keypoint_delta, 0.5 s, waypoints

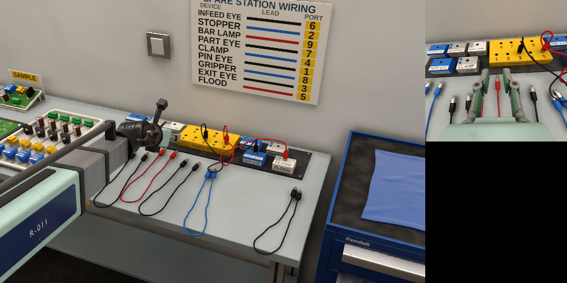R -120 670 1136, 32 50 81, 92 3 -38, 28. Base. Camera 753, 1 52 86, 100 -1 0

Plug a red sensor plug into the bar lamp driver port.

R499564499501503499501501499
